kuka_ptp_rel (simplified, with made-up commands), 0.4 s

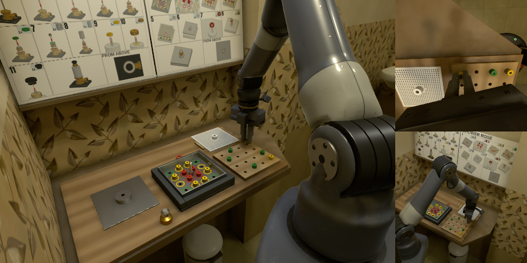R joints 50 48 90 0 43 52, 352 -346 50, -1 0 -100, -98 20 1, 12. Torso joints 520. Base. Camera 109 390 492, 46 -75 -47, -87 -50 -5

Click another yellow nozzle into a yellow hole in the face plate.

PTP_REL {A1 -5.22, A2 -9.58, A3 4.31, A4 0.09, A5 5.30, A6 5.13}
GRIP(0.3)
